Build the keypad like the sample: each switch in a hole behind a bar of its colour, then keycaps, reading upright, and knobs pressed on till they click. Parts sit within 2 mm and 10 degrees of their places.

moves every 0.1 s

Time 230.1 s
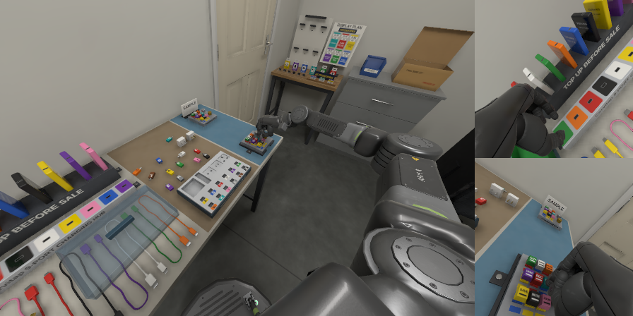C546 R533620399475596511429474565000t521544580i518546624m506544574r490541566l478539560e603567314 L360601243500600500564500423010t515471624i516436625m506457574r490460566l479461560e388569148 E471540

R496492492i499503501
R493494490i500502501
R493499491i500501500
R496503494i500499500
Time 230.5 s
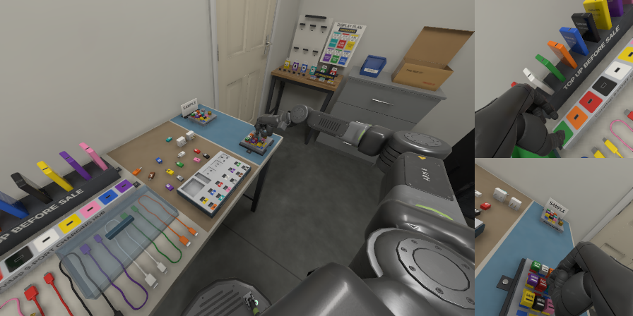C546 R531618396475596511429474565000t521544580i517549625m506544574r490541566l478539560e604565313 L360601243500600500564500423010t515471624i516436625m506457574r490460566l479461560e388569148 E471540

R498506497
R500508499i500499500
R500510500i500499500
R500513499
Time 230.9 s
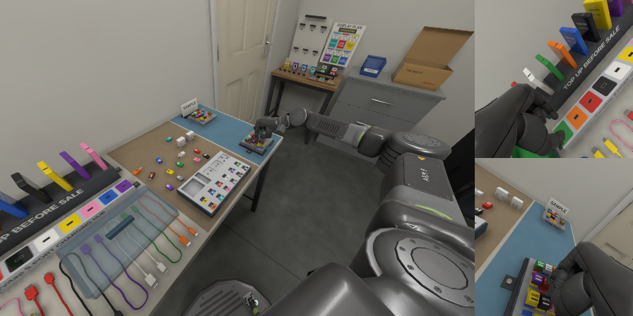C545 R530620395474596512429473565000t521544580i517548624m506544574r490541566l478539560e604566313 L360601243500600500563500423010t515471624i516436625m506457574r490460566l479461560e388569148 E471540

R500517499
R501519499
hold
Ri500501500
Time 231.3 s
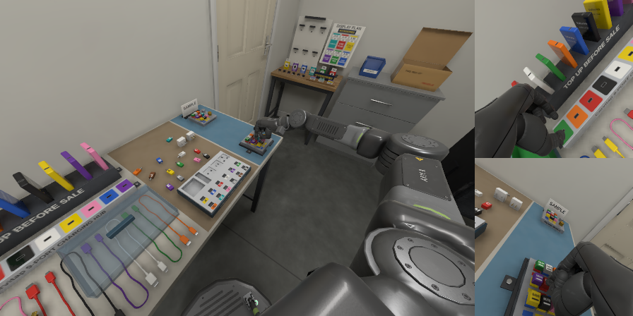C545 R530620396473595513430471565000t521544580i517547624m506544574r490541566l478539560e604567314 L360601243500600500564500423010t515471624i516436625m506457574r490460566l479461560e388569149 E471540

R501518499
Ri500502501
R501517499i500501500
R501512498
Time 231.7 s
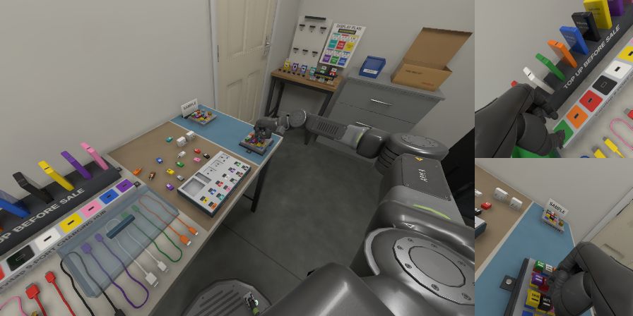C545 R530620396473595513430471565000t521544580i518546624m506544574r490541566l478539560e604567314 L360601243500600500564500423010t515471624i516436625m506457574r490460566l479461560e388569149 E471540

R501506498i499503501
R500500498i500501501
R500495497i500502501
R497493494i500502500
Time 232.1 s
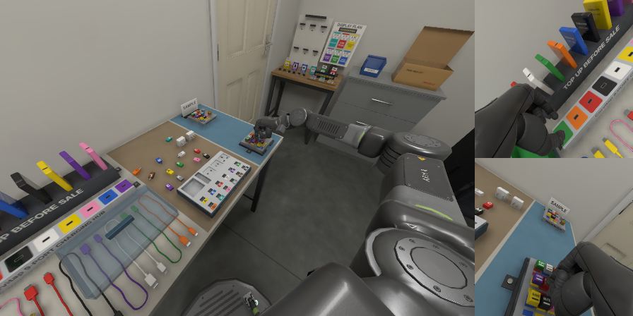C546 R530619394475596511429474566000t521544580i517548625m506544574r490541566l478539560e604566312 L361601243500600500563500423010t515471624i516436625m506457574r490460566l479461560e388569147 E471540

R494493491i500501500
R493497490i499500500
R495501492i500497499
R497504496i500498499
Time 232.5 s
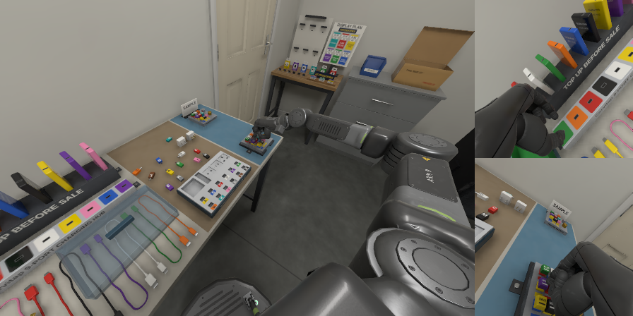C546 R528618391475596511429474565000t521544580i517549625m506544574r490541566l478539560e606565312 L361601243500600500563500423010t515471624i516436625m506457574r490460566l479461560e388569148 E471540

R498507498i500499500
R499509500i500500501
R500512500
R501516500
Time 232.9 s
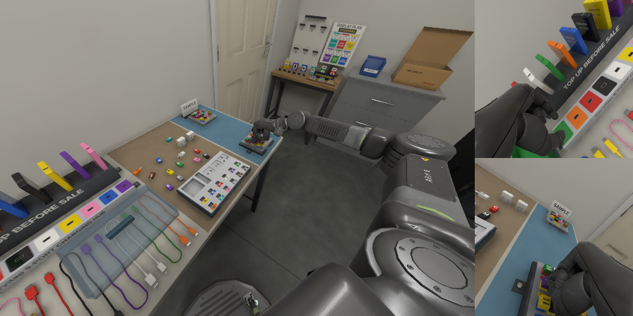C545 R527620391474596512429473565000t521544580i518545624m506544574r490541566l478539560e605565312 L360601243500600500564500423010t515471624i516436625m506457574r490460566l479461560e388569148 E471540

R501518500i499503501
R501518500i499503501
hold
Ri499504501
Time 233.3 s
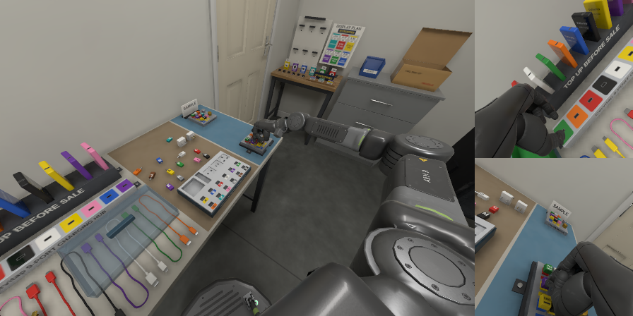C545 R527620392473595513430472565000t521544580i518544623m506544574r490541566l478539560e605566313 L360601243500600500564500423010t515471624i516436625m506457574r490460566l479461560e388569149 E471540

hold
hold
R501512499i499507503
R501506499i499508503
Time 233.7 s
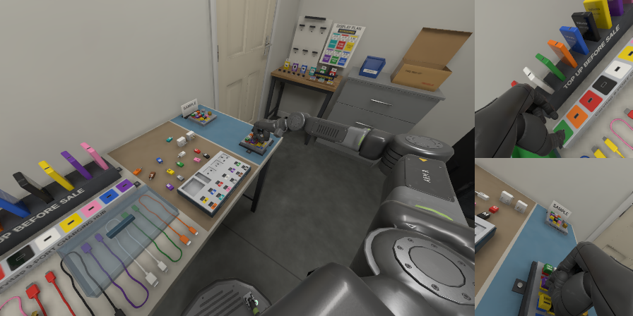C545 R527620392473596512430472565000t521543581i518545623m506544574r490541566l478539560e605566313 L360601243500600500564500423010t515471624i516436625m506457574r490460566l479461560e388569149 E471540

R501500499i499508503
R503495498i499506502
R509493494i499506502
R515493490i499501500
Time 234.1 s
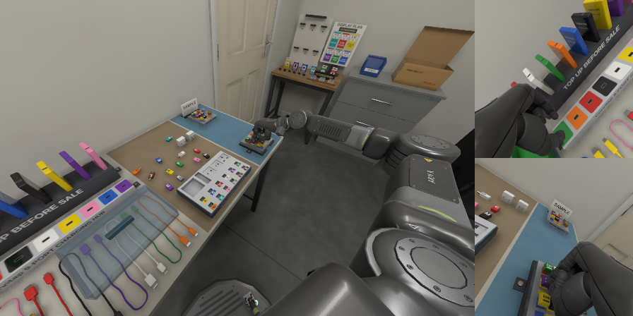C546 R529618389475596511429474566000t521544580i517552626m506544574r490541566l478539560e607565310 L361601243500600500563500423010t515471624i516436625m506457574r490460566l479461560e388569147 E471540

R516497489i500497499
R514501491
R508505495
R503507498
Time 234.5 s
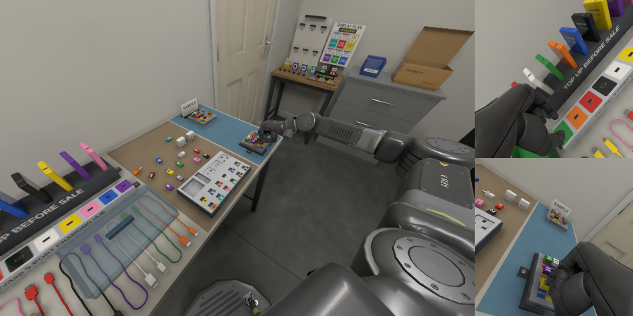C545 R534619386475596511429474565000t521544580i517549625m506544574r490541566l478539560e611564306 L360601243500600500564500423010t515471624i516436625m506457574r490460566l479461560e388569148 E471540

R500509500i500499500
R500512500i500498500
R500516500
R500519500i500501500e497502503
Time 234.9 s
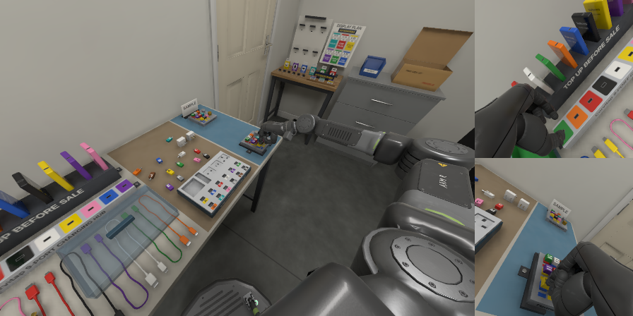C545 R534620387474596512430472565000t521544580i517547624m506544574r490541566l478539560e611564307 L360601243500600500564500423010t515471624i516436625m506457574r490460566l479461560e388569148 E471540

R501520499i500499500e498500502
hold
hold
Ri500502501
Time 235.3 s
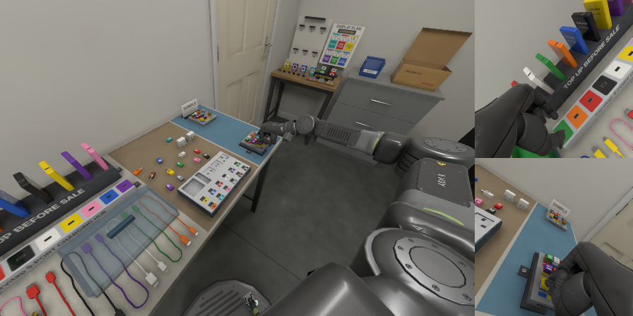C545 R534620388473595513430471565000t521544580i518545624m506544574r490541566l478539560e610564308 L360602243500600500564500423010t515471624i516436625m506457574r490460566l479461560e388569149 E471540

Ri499503501
R501515499i499504501
R500509499
R500502500
R501496500i499504501
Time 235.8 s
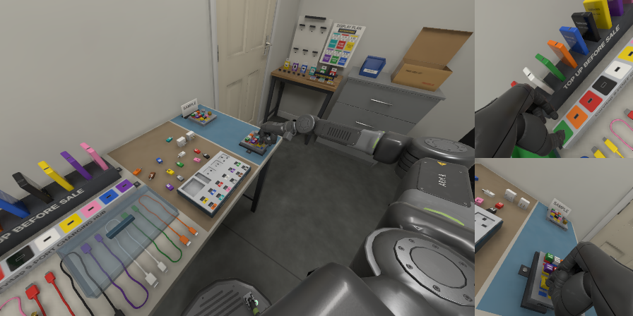C545 R534620387474596511429473566000t521544580i518546624m506544574r490541566l478539560e610564307 L360601243500600500563500423010t515471624i516436625m506457574r490460566l479461560e388569148 E471540

R502493503
R505491507
R506495509i500502501
R506500509
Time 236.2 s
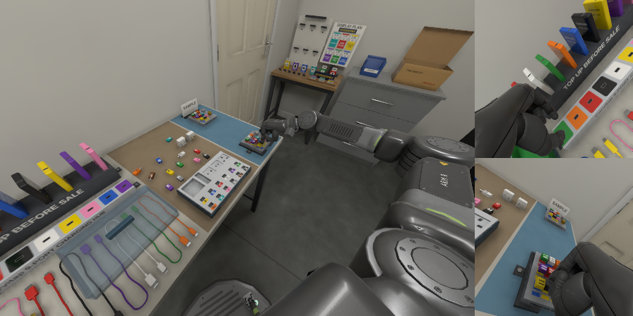C545 R536618388475596511429474566000t521544580i517546624m506544574r490541566l478539560e610563307 L360601243500600500563500423010t515471624i516436625m506457574r490460566l479461560e388569148 E471540

R504504507
R502506504
R500508501
R500511500
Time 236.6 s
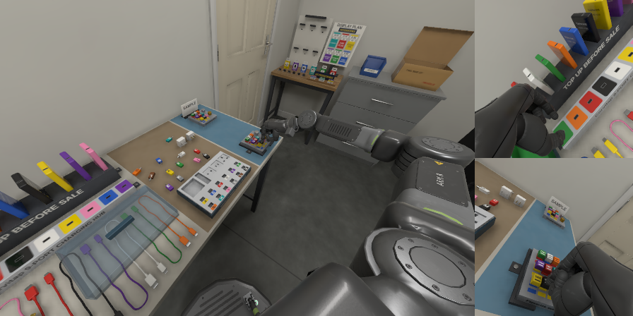C545 R537619390475596511429474565000t521544580i517548625m506544574r490541566l478539560e609564308 L360601243500600500564500423010t515471624i516436625m506457574r490460566l479461560e388569148 E471540

R500514499
R500518499
R500518499
hold
